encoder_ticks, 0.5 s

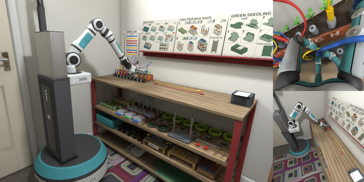R joints 12 33 111 128 21 31, 736 -63 840, 76 12 -63, -61 -20 -77, 20, tips 0 -19 133, 113 -36 129, 12 14 132, -11 13 130, -113 -37 129. Torso joints 563. Base. Camera -622 -1312 1173, 71 65 -27, 68 -74 2
2186,2425,3314,3506,2287,2401,20,0,-19,133,113,-36,129,12,14,132,-11,13,130,-113,-37,129,563,0,0,2048

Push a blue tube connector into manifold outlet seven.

2187,2433,3313,3508,2287,2396,24,0,-18,132,113,-36,129,-9,18,125,9,18,125,-113,-36,129,563,0,0,2048
